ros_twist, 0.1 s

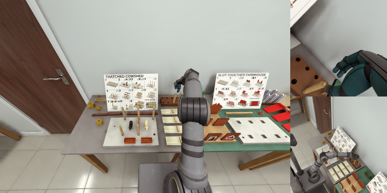R 622 -103 179, 0 0 -100, 100 0 0, 27, tips 12 20 104, 20 59 106, 6 59 105. Base. Camera 23 157 662, 74 -2 -68, -2 -100 0

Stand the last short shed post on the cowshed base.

twist: {linear: {x: 0.001, y: 0.001, z: -0.121}, angular: {x: 0.00, y: 0.00, z: 0.00}}
gripper: {position: 0.027}
thumb: {thumb_x: 0.000, thumb_y: 0.000, thumb_z: 0.000}
index: {index_x: 0.000, index_y: 0.000, index_z: 0.000}
middle: {middle_x: 0.000, middle_y: 0.000, middle_z: 0.000}
cmd_vel: {linear: {x: 0.000, y: 0.000}, angular: {z: 0.00}}
